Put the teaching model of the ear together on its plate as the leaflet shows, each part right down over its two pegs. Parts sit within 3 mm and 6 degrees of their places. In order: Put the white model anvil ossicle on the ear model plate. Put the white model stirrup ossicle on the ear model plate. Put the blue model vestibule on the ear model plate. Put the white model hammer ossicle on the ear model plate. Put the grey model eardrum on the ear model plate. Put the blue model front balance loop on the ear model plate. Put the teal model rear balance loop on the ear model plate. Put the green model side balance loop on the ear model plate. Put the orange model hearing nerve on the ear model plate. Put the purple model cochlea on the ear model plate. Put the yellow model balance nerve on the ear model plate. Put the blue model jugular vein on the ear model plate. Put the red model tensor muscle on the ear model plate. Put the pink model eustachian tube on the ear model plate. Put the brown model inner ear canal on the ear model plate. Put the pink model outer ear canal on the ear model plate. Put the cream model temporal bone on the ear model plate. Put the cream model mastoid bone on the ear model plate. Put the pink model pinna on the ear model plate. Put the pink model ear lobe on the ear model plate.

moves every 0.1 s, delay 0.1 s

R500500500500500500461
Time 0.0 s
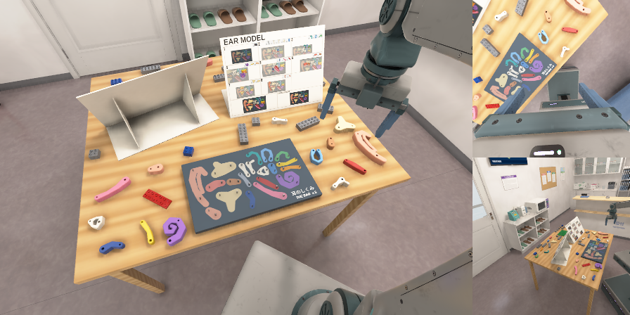C554 R564594341500600500589500455110e552517256 E527554

R502506500
R506516501500499500500
R512531502500493500500
R517545503500484500500
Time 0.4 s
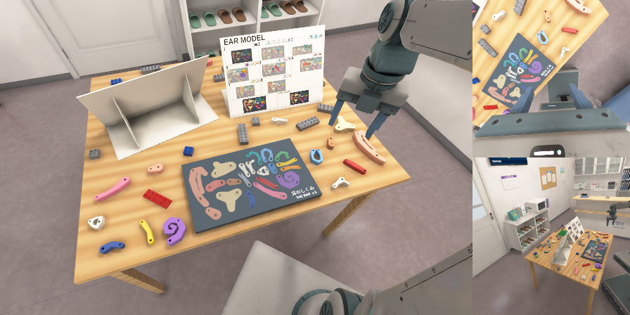C554 R565598342500600500590500457071e553517257 E527554

R521553503500475500500
R523557504500470500500
R523558504500467500500
R522558504500467500500
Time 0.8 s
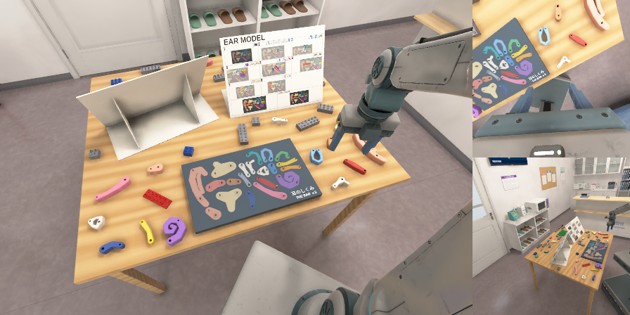C554 R574622344500600500600500494071e558519267 E527554

R521557503500467500500
R521557503501467500500
R518554503501472500500
R514547502500481499500
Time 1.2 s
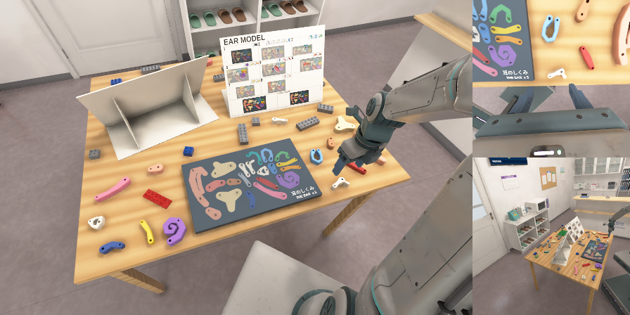C554 R583647345500600500591501542071e568525283 E527554

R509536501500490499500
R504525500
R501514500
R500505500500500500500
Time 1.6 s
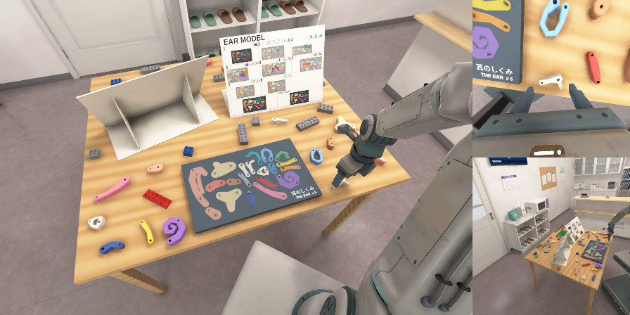C554 R587661346500600500584500554071e575532293 E527554

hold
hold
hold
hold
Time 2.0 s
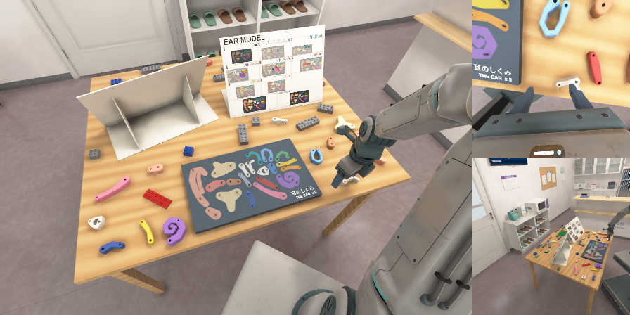C554 R587662346500600500584500554071e576533294 E527554

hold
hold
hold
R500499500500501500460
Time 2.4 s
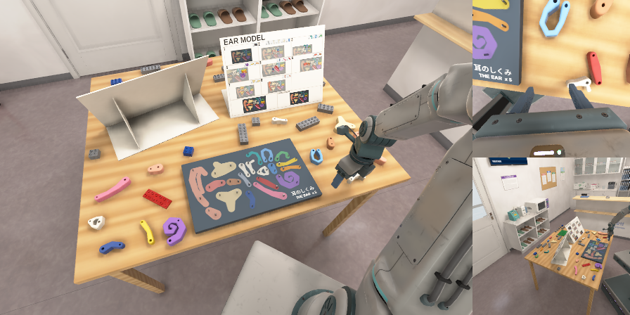C554 R587662346500600500584500554071e575533294 E527554

R501492501500507500460
R503484502500516500468
R506483503500528500500
R510488504500538500500
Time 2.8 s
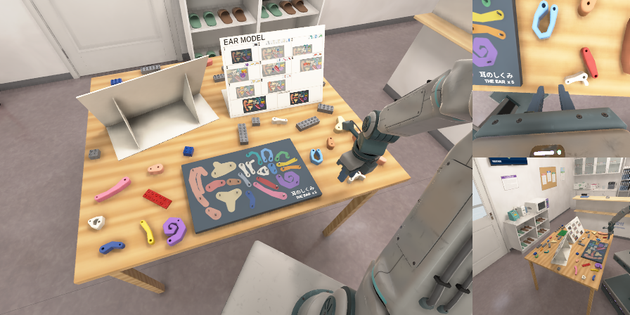C554 R588657347500600500592500539029e574532293 E527554

R512492506500542500500
R513496507500542500500
R513500507500542500500
R513503507500542499500
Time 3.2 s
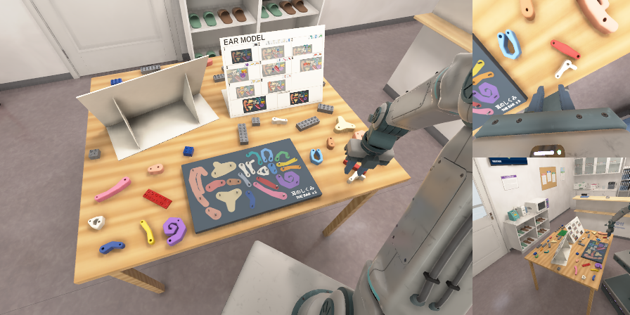C554 R593655349500600500597500477029e571531293 E527554

R512507507500542499500
R510512506500540500500
R508515503500527500500
R504515501500513499500
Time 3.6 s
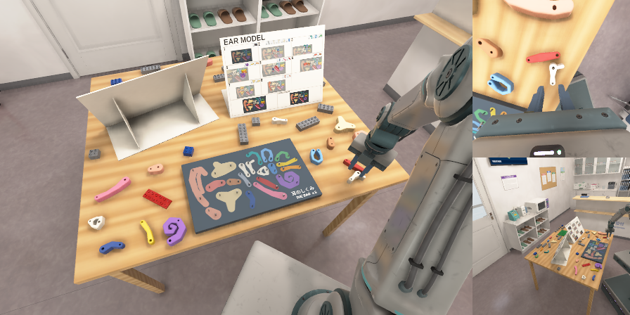C554 R597658352500600500568500426029e569535299 E527554

R502510501
hold
R500500500
hold
R500501500
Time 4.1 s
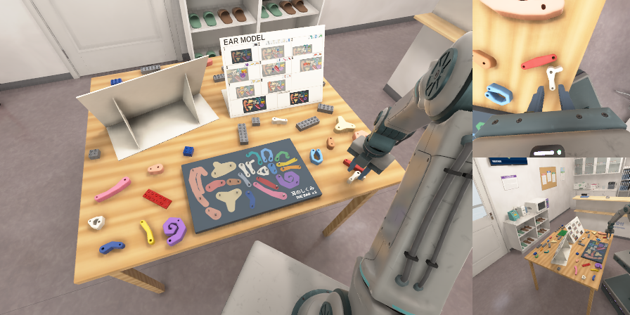C554 R598662352500600500563500422029e569537302 E527554

R503505501
R505510502
R504515501
R502517500
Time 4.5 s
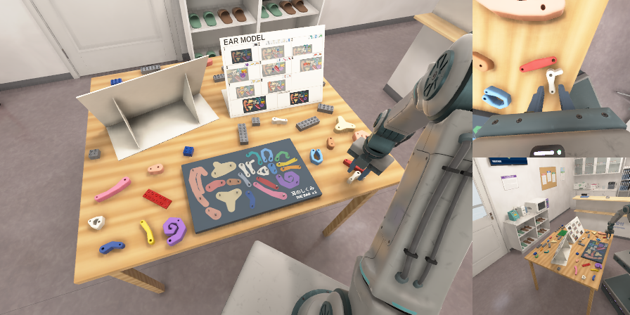C554 R599665353500600500563500422029e570538304 E527554

R501515500
R501510501501499501478
R500505500
R500501499500500500500
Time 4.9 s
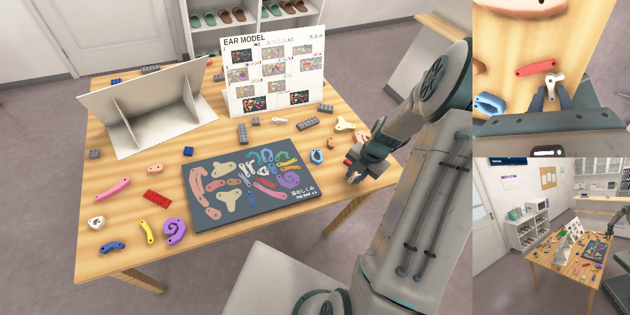C554 R600671353500600500564501423015e573542307 E527554

hold
R500498500
R500487500
R499475501
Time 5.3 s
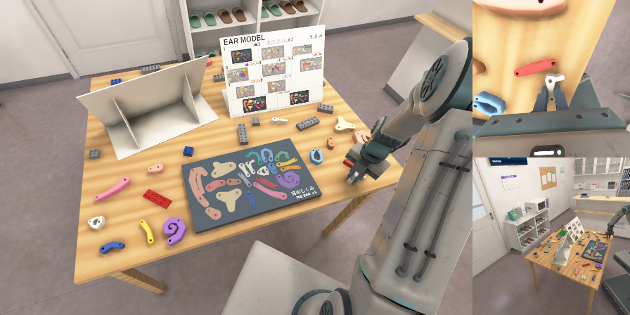C554 R600670353500600500563500423014e573542307 E527554

R495467500500499500500
R489465501500496500500
R472471503500489500500
R455480505500481500500
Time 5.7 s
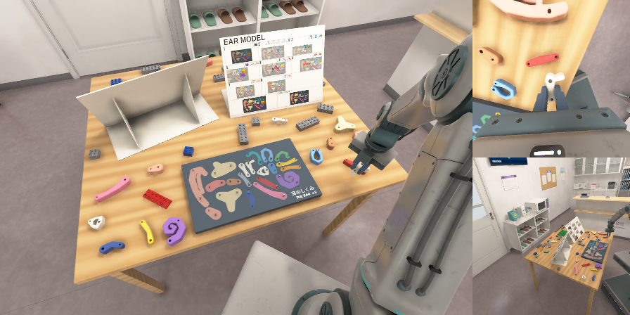C554 R596656353500600501567500426014e569535300 E527554

R444490506500475500500
R442497505500472500500
R441500506500470500500
R441500506499470500500
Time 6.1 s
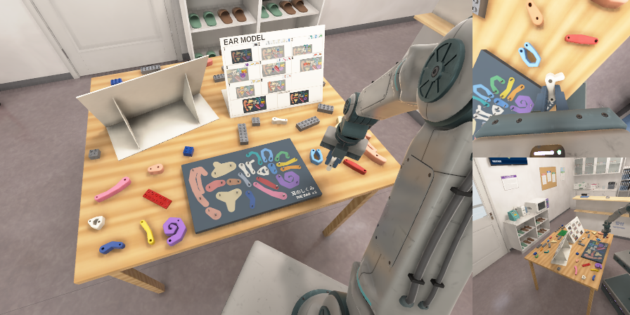C554 R572652355500600501590500456014e560530295 E527554

R441500506499470501500
R441500506500470501500
R441500506500470500500
R441500506500471500500
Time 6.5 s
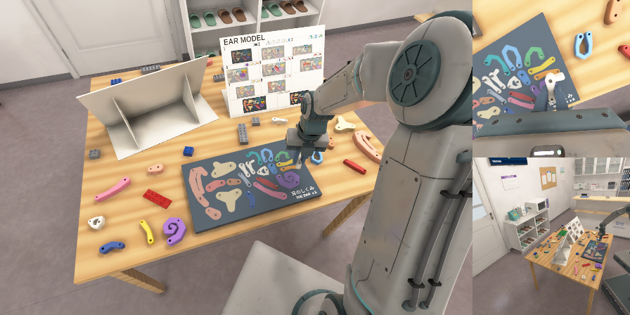C554 R546652357500600500600500500014e553530296 E527554

R441501505500473501500
R444502505500476501500
R452508504500483500500
R463515504500490500500
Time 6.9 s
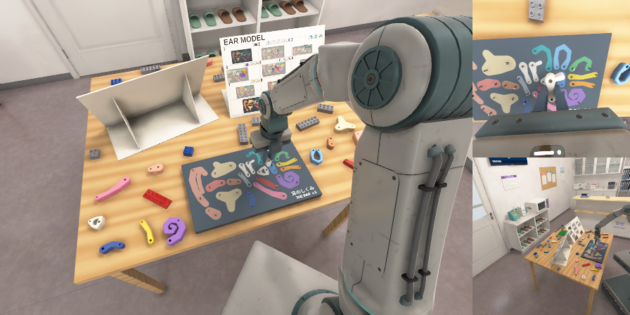C554 R522653359500600500592500538014e545533299 E527554

R479518502
R491515501501499501500
R498509500
R500503500500500500500
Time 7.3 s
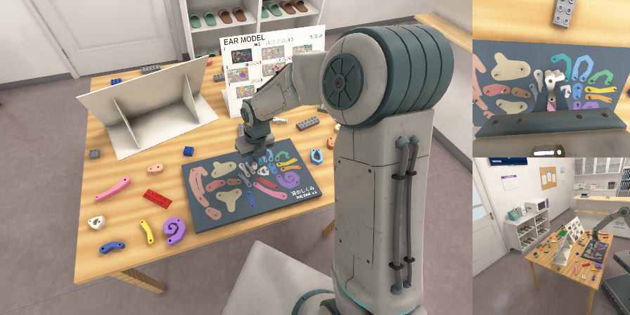C554 R513660360500600500590500544014e540537304 E527554

hold
hold
R499501499
R497502498
R498504499
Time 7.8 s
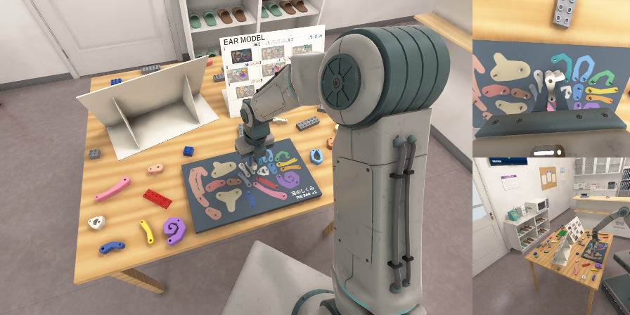C554 R513660360500600500590500544014e539538305 E527554

R500505500
R500507500
R500508500
R500509500
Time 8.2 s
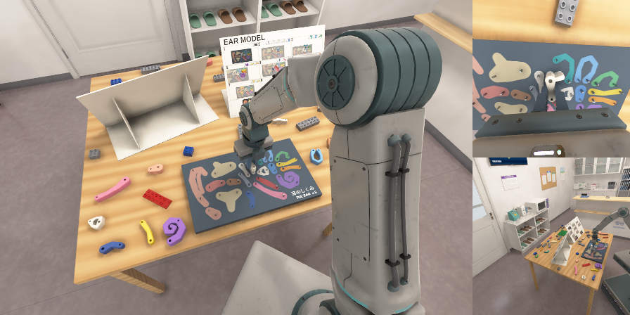C554 R512662359500600500590500544014e539539306 E527554

R501508500
R500504500
hold
hold
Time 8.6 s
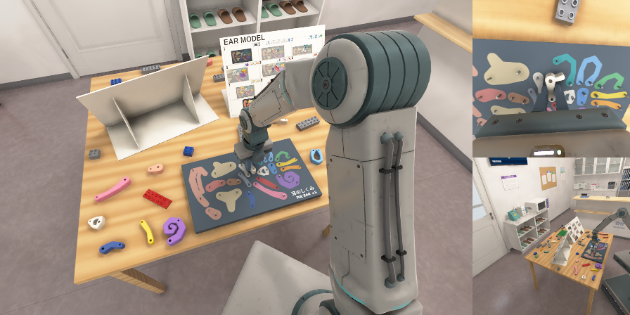C554 R512665359500600500590500543014e538540308 E527554

R500500500500499500510
R500500500500499500509
hold
hold
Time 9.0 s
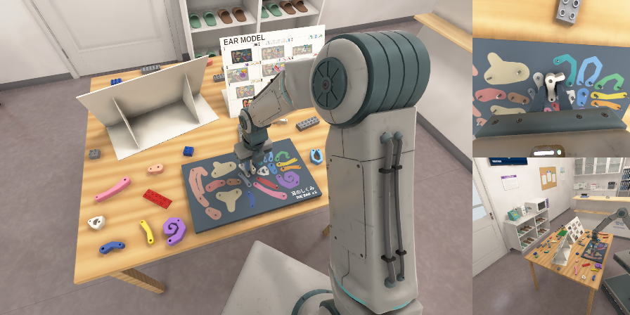C554 R512666359500600500590500544023e538540308 E527554

R500494500
R500484500500501500500
R494476497
R482475492500499500500
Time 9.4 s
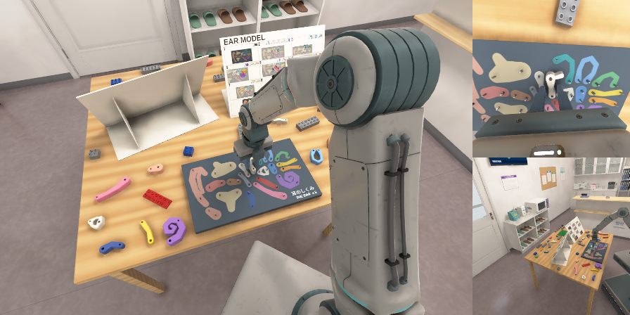C554 R512661359500600500590500543023e539539306 E527554

R466481486500494500530
R451490481500488500500
R443497477500482500500
R441500476500477500500
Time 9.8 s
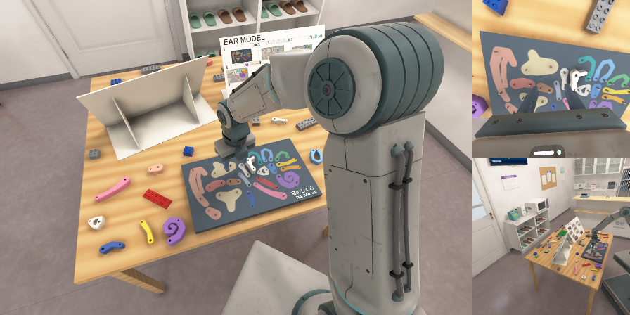C554 R496654352500600500584500554053e534535300 E527554

R441500477500474500500
R441500477500472500500
R441500476500472500500
R441500476500472500500
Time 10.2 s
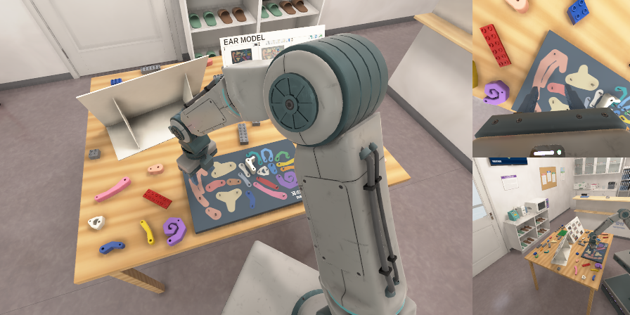C554 R470654342500600500556499583053e524538300 E527554

R441500477500472501500
R441501477499472501500
R441501476499472500500
R440500476500472500500
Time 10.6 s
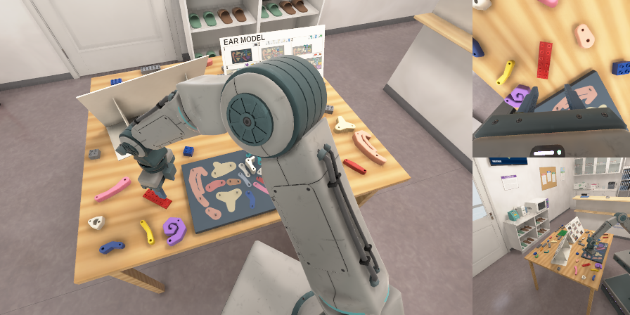C554 R445654331500600500517500599053e512544301 E527554

R441500476501473500500
R441500477500473500500
R441500477500474501500
R441501477500477501500
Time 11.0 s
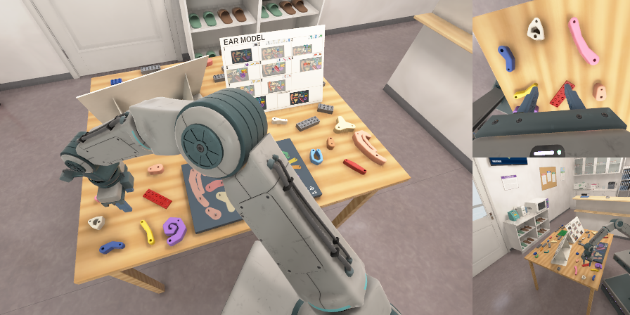C554 R419654320501600500476500597053e497555301 E527554

R446504478500482500500
R454512481500489500500
R468517487500495501500
R483518493501498501500
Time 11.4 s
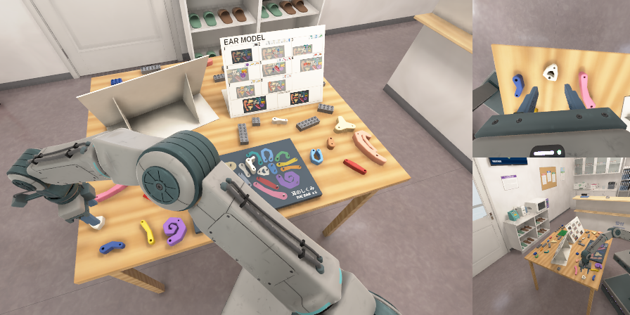C554 R397658311501600500454501589053e481571296 E527554

R494513498
R499506500
hold
hold
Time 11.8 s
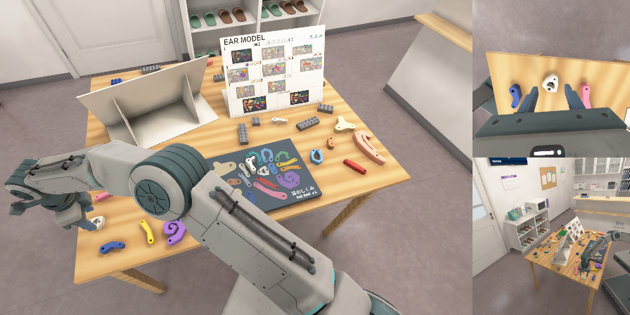C554 R394662310500600501453500588053e477576295 E527554

hold
R500510498
R500519496
R500521496
R500516499500500500474
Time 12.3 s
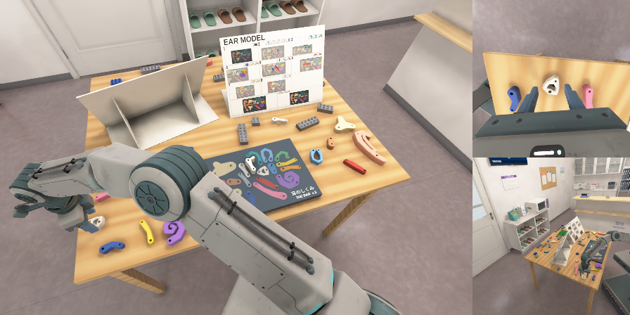C554 R394667309500600500454500589053e476578295 E527554

R500509500
hold
hold
R500501500
R500490500
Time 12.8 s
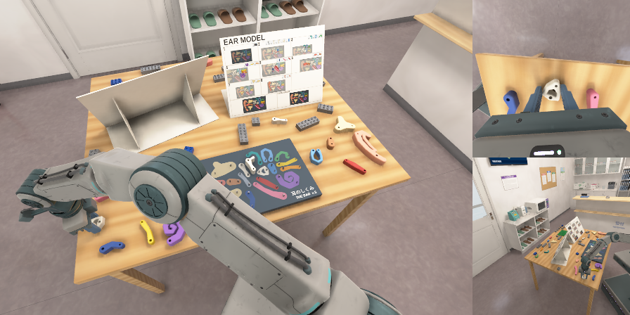C554 R394670309500600500454500589037e475580295 E527554

R501477500
R505465502
R513462504
R531470511499498500500
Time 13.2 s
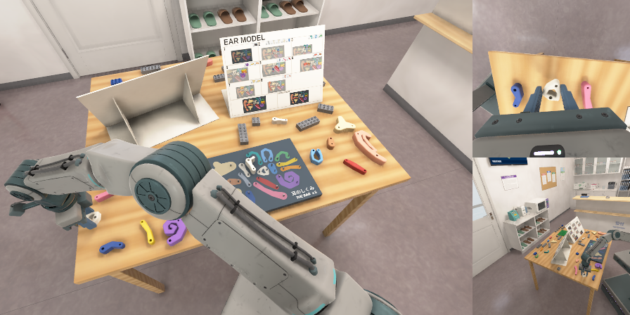C554 R396660309500600501453499588037e478575295 E527554

R549481517499497500500
R559491521499496500500
R560497520500494500500
R560499520500493500500
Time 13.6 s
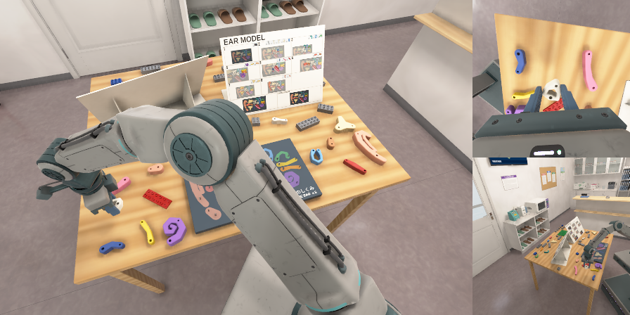C554 R417653317500600500449500586037e493559300 E527554

R561499521500494499500
R561500521499494499500
R560500520499494500500
R560499521500493500500
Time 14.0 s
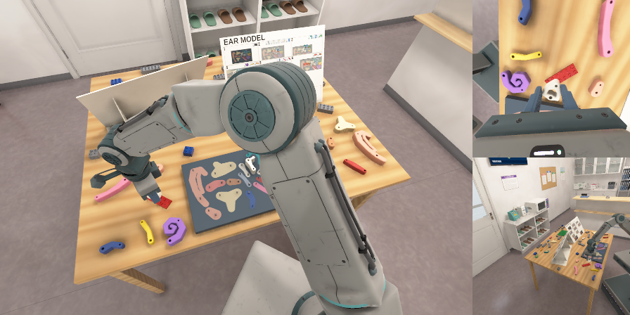C554 R443653326500600500441500580037e511547304 E527554

R560499521500493500500
R560500520500494500500
R560500520500494499500
R560499521500494499500
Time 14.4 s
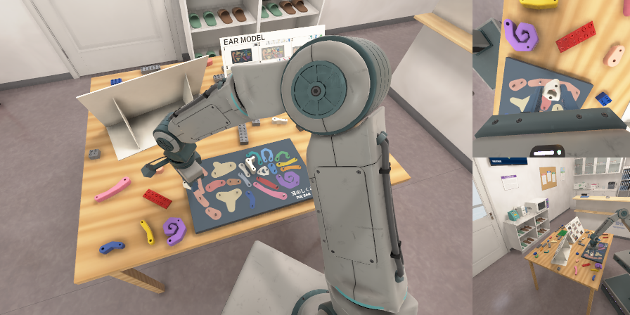C554 R469653336499600500433499574037e529540305 E527554

R560500521500493500500
R560500520500493500500
R560500520500494500500
R559500521500495500500
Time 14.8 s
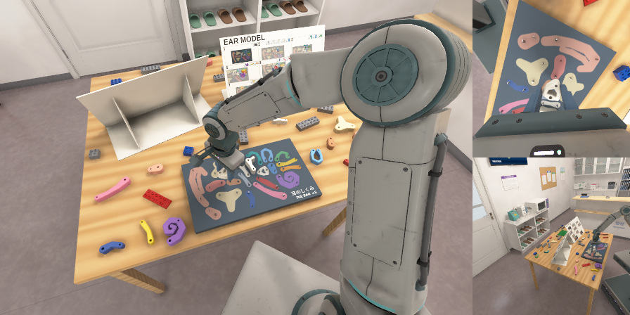C554 R494653345500600500426499567037e546537305 E527554

R559501520500496499500
R552505518500497499500
R543509515500498500500
R527514510
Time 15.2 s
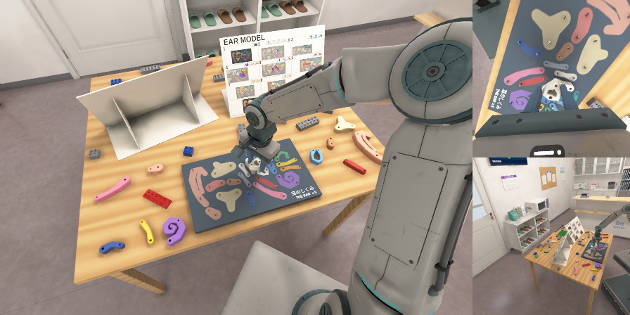C554 R518654354500600500422500563037e560536304 E527554

R513515504
R504510501
hold
hold
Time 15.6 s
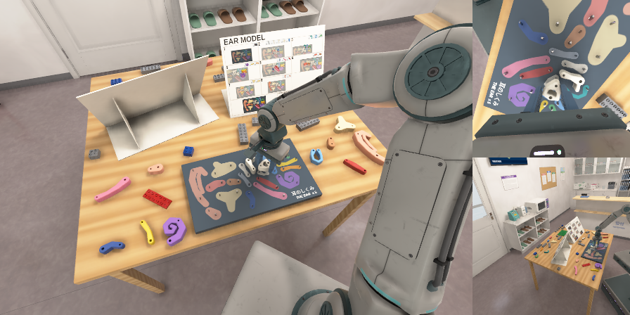C554 R524659356500600500422500562037e564539307 E527554

hold
R499502499500504500500
R499504498501507500500
R499506499501505500500
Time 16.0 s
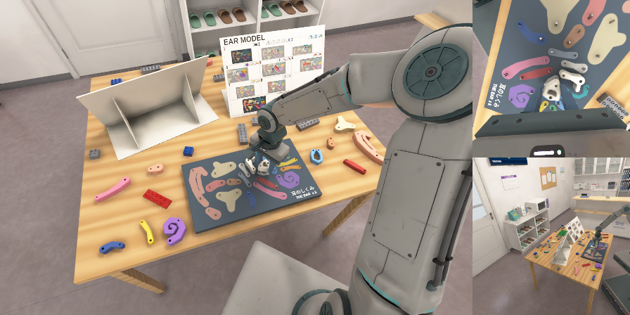C554 R523660356500600500424499565037e563539307 E527554

R500507499
R500509500
R500509500
R501509500
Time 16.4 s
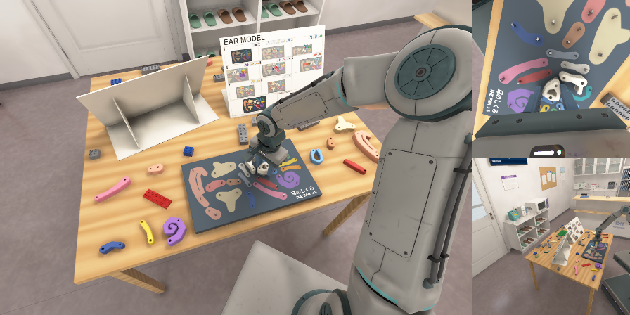C554 R523663356500600501426499568037e562540308 E527554

R500508499
R500505499
hold
hold
R500500500500500500500
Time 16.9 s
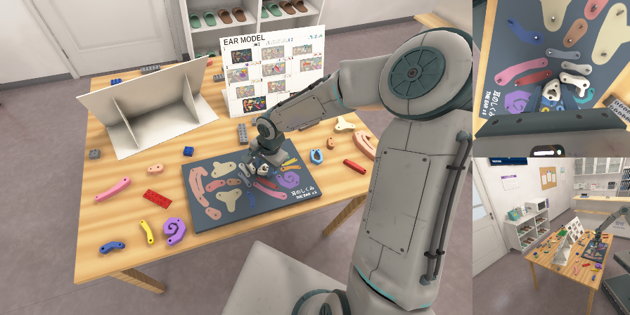C554 R523665356500600501426499568037e562542310 E527554

hold
hold
hold
R500500500500500500510
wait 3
R500496500
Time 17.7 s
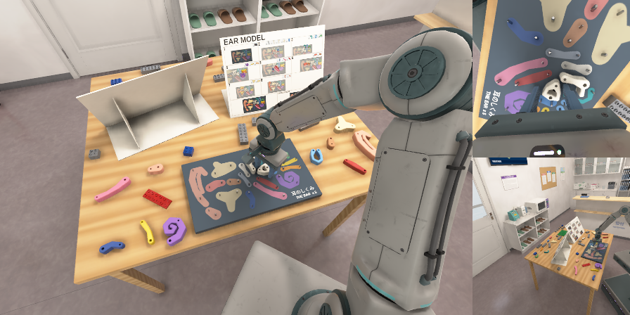C554 R523665356500600501426499568047e562542310 E527554

R500486500
R498475501
R495467504501499500500
R490461510502498499500
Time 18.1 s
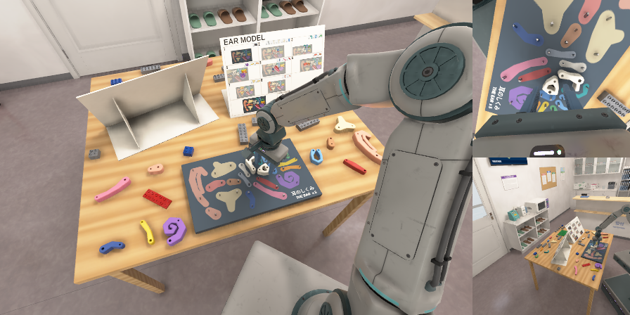C554 R523658356500600502426499567047e562539307 E527554

R482454517505495498500
R476450523508492498500
R474450526511488497500
R474450527514486497500
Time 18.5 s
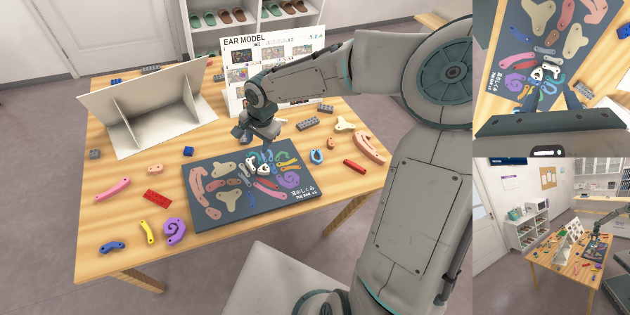C554 R514638364502599511420495560047e559533299 E527554

R473450527515486498500
R473449527515486499500
R473449528515486499500
R472449528515486500500
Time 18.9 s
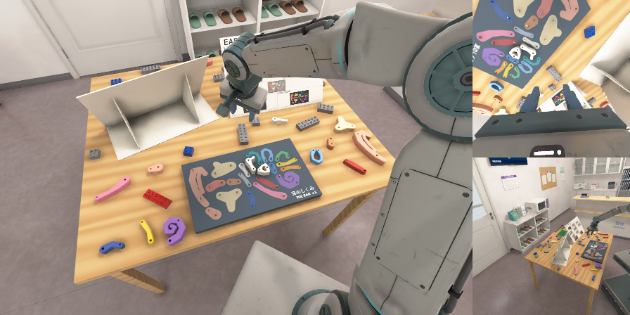C554 R503616376500594533409486540047e555529293 E527554

R471449527516486501500
R471449527516486502500
R471448526515486503500
R471448526515486503500
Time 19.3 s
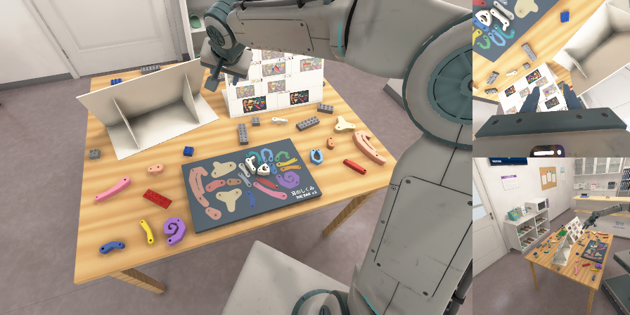C554 R490593387489584552404478515047e552527290 E527554

R471449526515486504500
R469449526514486505500
R470448526512488505500
R472451523510490504500
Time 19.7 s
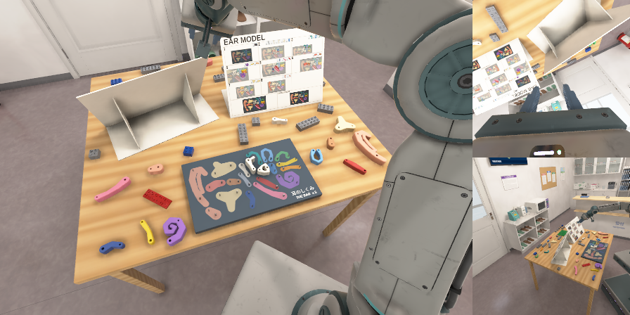C554 R476570398472571564405471490047e552529293 E527554

R476457520507494503500
R481466516503497502500
R487476512
R492485507
